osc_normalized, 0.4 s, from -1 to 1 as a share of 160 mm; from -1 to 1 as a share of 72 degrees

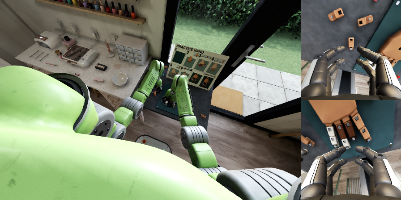R 456 23 68, -13 10 -99, -36 -93 -5, 22, tips 19 -19 146, 18 19 146, -18 19 146, -18 -19 146. L 520 158 68, -9 -3 -100, 34 -94 0, 27, tips 19 22 146, 18 -22 146, -18 -22 146, -18 21 146. Base. Camera 92 25 797, 41 17 -90, 38 -93 0

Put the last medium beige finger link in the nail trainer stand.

[0.072, -0.299, 0.000, -0.010, 0.003, -0.647, 0.58, 0.000, -0.006, 0.000, 0.000, 0.010, 0.000, 0.000, 0.009, 0.000, 0.000, -0.009, 0.000, -0.052, -0.011, -0.102, -0.008, 0.020, 0.000, 0.57, 0.000, 0.000, 0.000, 0.000, 0.000, 0.000, 0.000, 0.000, 0.000, 0.000, 0.000, 0.000, 0.000, 0.000, 0.000]
